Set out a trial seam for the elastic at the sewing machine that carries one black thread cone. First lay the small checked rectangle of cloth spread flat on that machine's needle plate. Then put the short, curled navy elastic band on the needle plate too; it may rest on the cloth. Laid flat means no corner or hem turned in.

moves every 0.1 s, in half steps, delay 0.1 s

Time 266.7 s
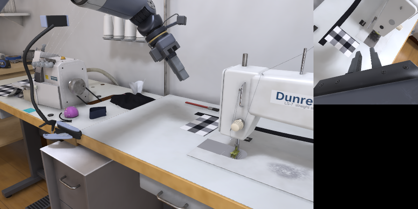C519 R524548443552584484508476403024e447478386

R534504545535532499500
R528502536531526499500
R520500525522518499500
R513500514512510500500
R504498505504504500500
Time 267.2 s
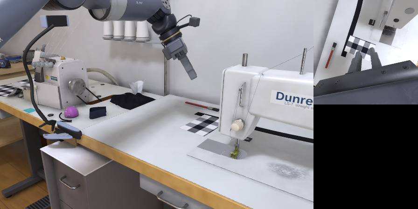C519 R531549452549587493486499401024e452488389

hold
hold
hold
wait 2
R498496496
hold
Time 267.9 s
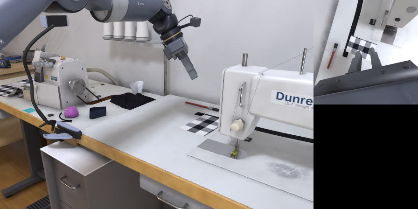C519 R531549452549587493486500401024e453488389

hold
hold
R498502499
R498514499e500514500
R499528497e500530500
R499540497e500540500
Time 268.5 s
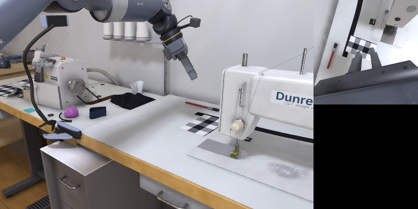C519 R531551452549587493486500401024e452491389

R499548497e500542500
R498546499e500542500
R498538499e500540500
R498532499e500538500
R499536497e500538500
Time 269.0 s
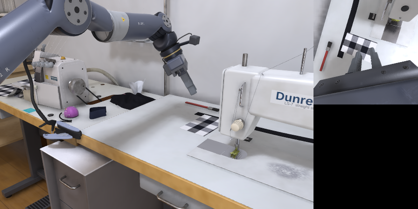C519 R531563452549587493486500401024e452502389

R499536497e500538500
R499538497e500540500
R499536497e500540500
R498538499e500540500
R498534499e500538500
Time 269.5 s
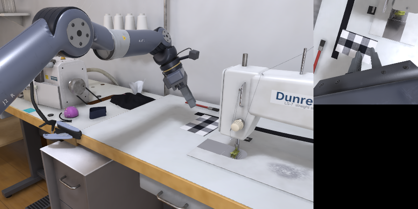C519 R531573452549587493486500401024e452511389

R498526499e498536499
R499512497e499524497
hold
hold
hold
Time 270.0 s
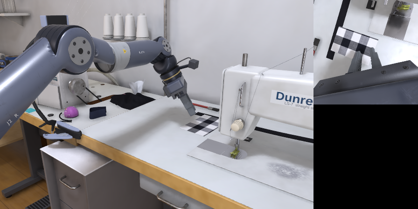C519 R531579452550587493486500401024e452518389

hold
R504524493
R507548488
R508552486
R506544490
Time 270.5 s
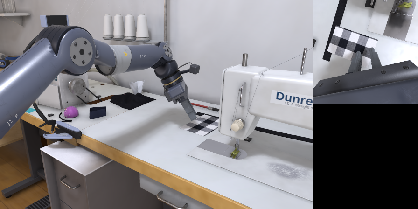C519 R532586450549587493486500401024e454519389

R504534493
R502524497
R499514497
R499508497
R499504497
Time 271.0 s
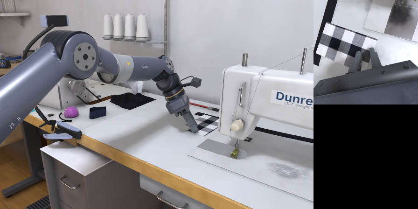C519 R533593450549587493486500401024e454521389

hold
hold
R499504497500502500490
R500504496500502500490
R500504496499500502490
R499504497499500502493
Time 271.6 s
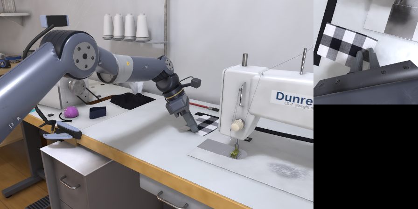C519 R533593449550586493486500401013e454521389

R499504497500500500493
hold
R499504497499500502495
hold
hold
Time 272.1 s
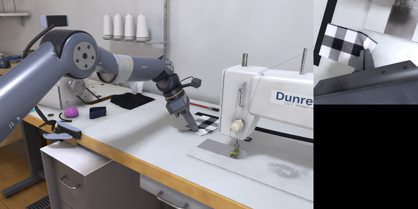C519 R533593449550587493486500401002e455521389

R498492496
R496478495498498499500
R488464489497490498500
R479462481491486499500
R478472478491486499500
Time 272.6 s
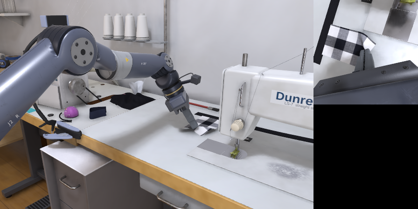C519 R532589448550586493489499401002e453517388

R480486482492488498500
R490494490
hold
hold
R498498499
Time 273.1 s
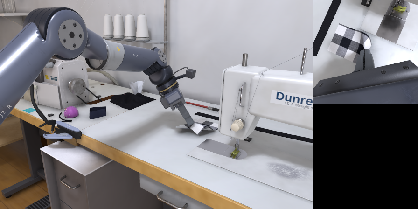C519 R529586445552585493497493400002e450510385

hold
R496498491500494500500
R492496474498484499500
R485494457499476497500
R478494441499470497500
R476496433498464496500
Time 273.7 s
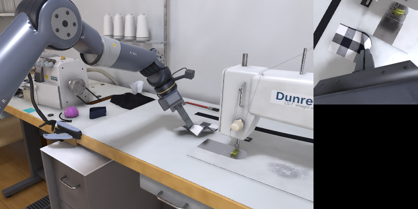C519 R526585438553585499510492401002e447499377

R473496434498464496500
R473496434497464498500
R476496433497464498500
R483498437498464496500
R491498439498462496500
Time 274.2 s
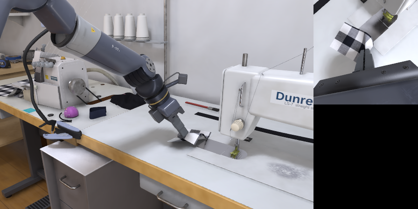C519 R519585420554583516543489410002e441485362

R501498443498462496500
R512498447499464497500
R520500454501466498500
R528500459501468498500
R536500461499468497500
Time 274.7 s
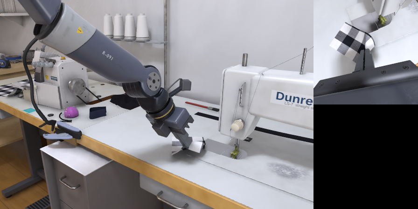C519 R522585406548582533570487430002e444481350

R543500465501468498500
R550502464501464498500
R555502465501462498500
R559502465504462498500
R562506469504462498500
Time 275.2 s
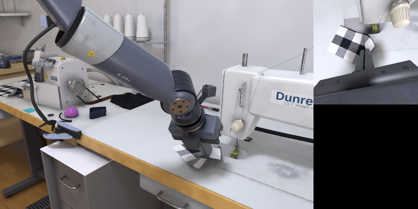C519 R535585396536581547588487455002e456486343

R562512473501462498500
R556518479498466499500
R549520482498472499500
R537518487498478499500
R523514492498486499500
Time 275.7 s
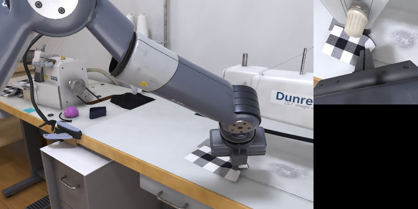C519 R551589390520580556598486484002e471499340

R512508495498492499500
hold
hold
hold
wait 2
R499498502
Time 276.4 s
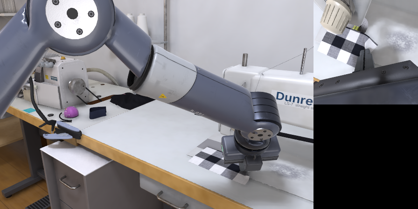C519 R553591389518581556598486489002e473501340

hold
hold
R497500501500500500527
hold
hold
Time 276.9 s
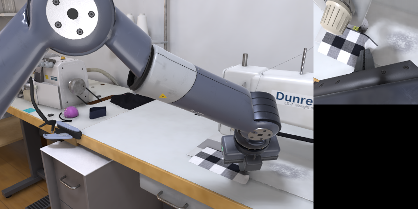C519 R553591389518581556598486489012e473501340

hold
hold
hold
R498496499
R497484498499504502500
R493468496498510503500
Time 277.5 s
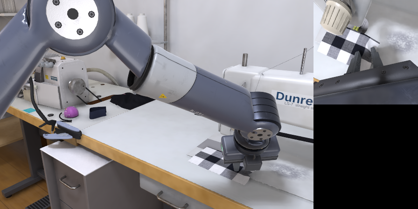C519 R553591389518581556598486489029e472500340

R486462492499518506500
R478464485499526511500
R478472485499526511500
R484480488499522509500
R490490494499514506500
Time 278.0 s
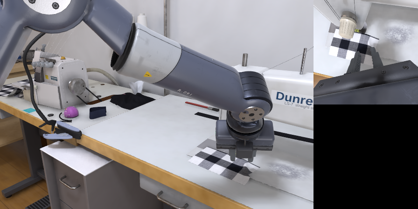C519 R549582386522583551595493470029e465492339

hold
hold
hold
R475494516500500500540
R451490534499500502540
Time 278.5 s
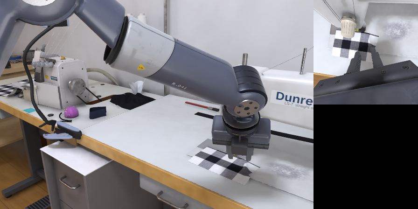C519 R548582386522584550594495466029e463491339

R430484550500498504540
R417484561499498506540
R413486568498496503540
R411490571498494503540
R414492573500492504535
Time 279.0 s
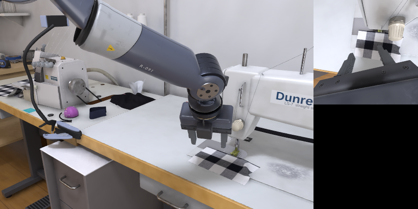C519 R527578401519585549595498468072e451483345

R418492575500488504500
R421496577499486502500
R421500582500484500500
R424502581502484501500
R425502584501482503500
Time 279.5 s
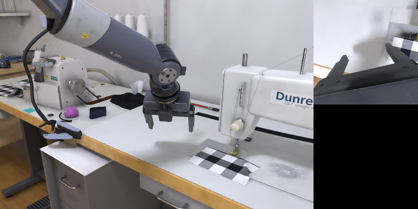C519 R506578423511586550598499479102e442481353

R426502585500480500500
R426504585500482500500
R424502585500482500500
R426502582502482501500
R426502582502480501500
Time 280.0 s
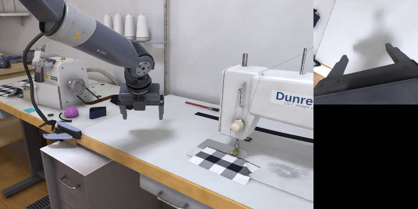C519 R485578446502586551600500497102e438484364

R427502583502480501500
R426504582500482500500
R426504580500482500500
R426502582502482501500
R426502582502482501500
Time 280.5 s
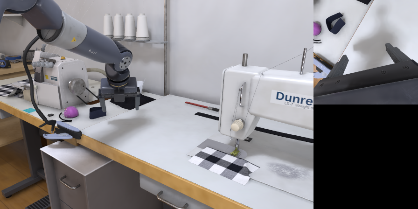C519 R466580469493586551599500514102e433491377

R426502580500482500500
R426504580500480500500
R436504572502482501500
R447502560503486499500
R462500543503490499500
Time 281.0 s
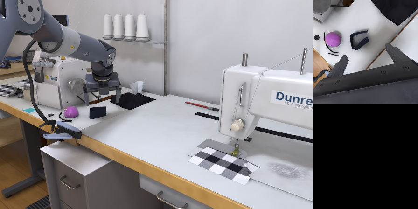C519 R447581491484586549595500531102e428501390

R473498526500494500500
R489498512
hold
R498498499502500501500
hold
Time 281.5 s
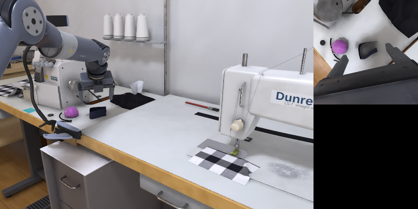C519 R442581496483586548594500534102e427504393

hold
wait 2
R502498497
R503498495
hold
hold
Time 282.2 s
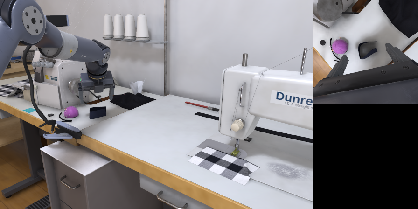C519 R443581496482586548594500534102e427504392

hold
R499520511500508500500
R499542522500514500500
R497554521500512500500
R499550513500508500500
R498538508
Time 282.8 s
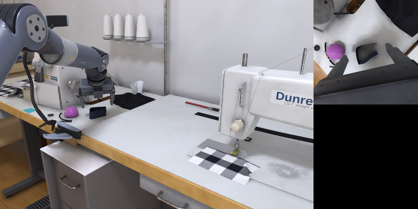C519 R442590500486586549596500527102e427510397

R500524504
R499510502
hold
hold
hold
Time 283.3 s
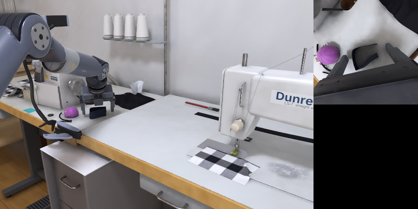C519 R442595501486586550597500526102e427512398

R501498498500500500460
R501498498500500500460
R499498497500500500460
R498498499501500498460
R498498499501500498460
R501498498500500500460
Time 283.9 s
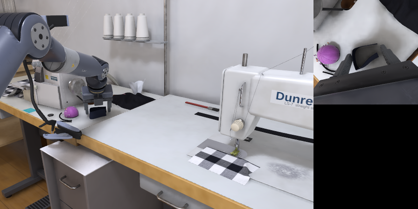C519 R442595501487586550597500526067e427512398

R501498498500500500460
R501498498500500500490
R498498499500500500490
R498498499502500501490
R499498497502500501490
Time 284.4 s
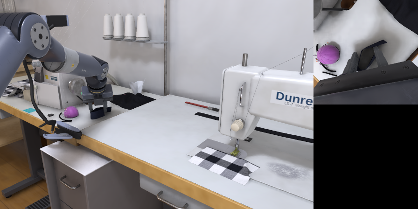C519 R442595501487586550597500526035e427512398

R501498498500500500490
R501498498500500500490
R501500498500500500490
R501498498500500500490
R498498499500500500491
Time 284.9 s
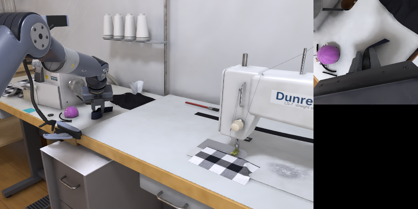C519 R442595501487586550597500526019e427512398

R498498499500500500492
hold
R501498498500500500495
hold
hold
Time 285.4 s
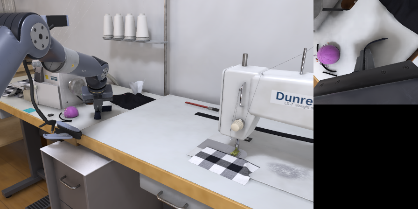C519 R442595501487586550597500526003e427512398

hold
R499486497
R500466496
R507446488
R518434473
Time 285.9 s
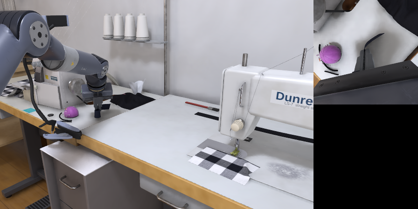C519 R442590501487586550597500526002e427509396

R525442464
R527460460
R521478468
hold
hold
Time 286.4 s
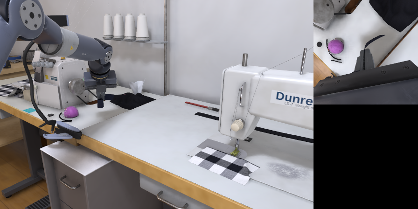C519 R448579492487586550597500526002e428501389

hold
hold
R519498479500508500500
R539498456500516500500
R556498438502522501500
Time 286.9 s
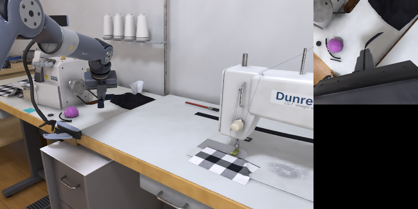C519 R451580489489586550598500522002e429498386

R567500428501528498500
R571500421501530498500
R572500419500532500500
R573500422500532500500
R573500422501530498500
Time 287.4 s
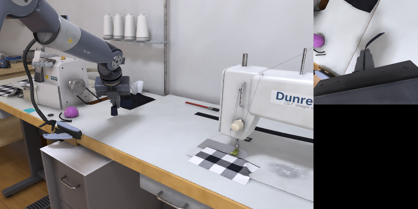C519 R469580469503585553600500495002e433488374

R571500421501530498500
R574502418500532500500
R574502420500530500500
R571500421500530500500
R569500420500532500500
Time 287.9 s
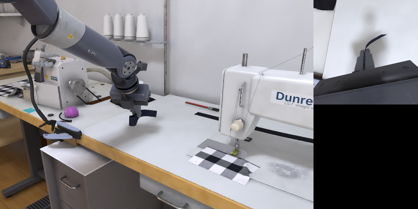C519 R489581448517585551595500467002e436483363

R572502419501532498500
R572502419501530498500
R572500419500530500500
R574502418500530500500
R577506422501530498500
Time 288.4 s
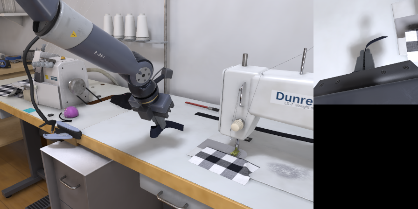C519 R508581426531584544581500442002e441481355

R580508428501526498500
R580512437501522498500
R574514448501518498500
R564516461501514498500
R548520472499510497500
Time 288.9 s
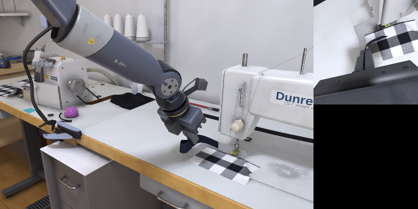C519 R527584409540583538568501427002e448484351

R536520481499506497500
R522516490
R512514495
R504508500
hold
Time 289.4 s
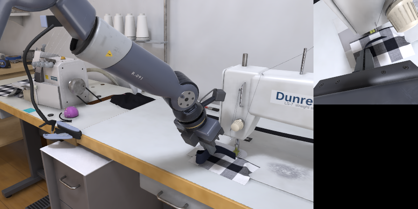C519 R536589405543583536565500424002e454488352

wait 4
R497500501
hold
hold
hold
R498498499500500500540
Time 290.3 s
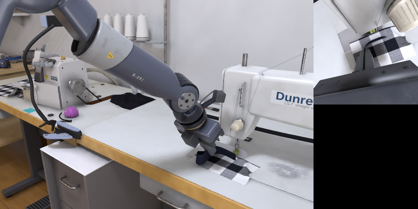C519 R536589405543583536565500424002e454488352

R498498499500500500540
R498498499500500500540
R500498500500500500533
hold
R498500499
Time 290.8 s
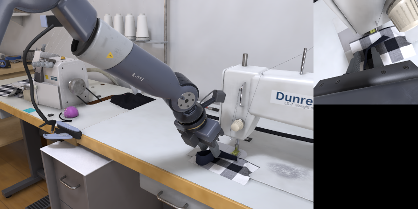C519 R536589405543583536565500424039e454488352

hold
hold
R493488496
R484468488
R471448481
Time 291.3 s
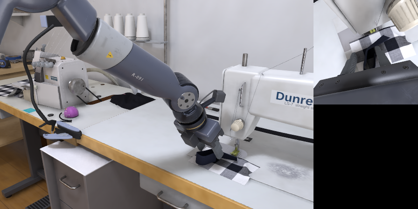C519 R535588405543583536565500424050e452486351

R458434473499500502500
R448432470498500503500
R439432470498500503500
R440440472498500503500
R447452476495500504500
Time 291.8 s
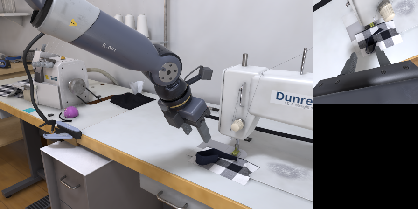C519 R523572398542584535565500424050e439477343

R458462481
R471474486
R482484492499500502500
hold
hold
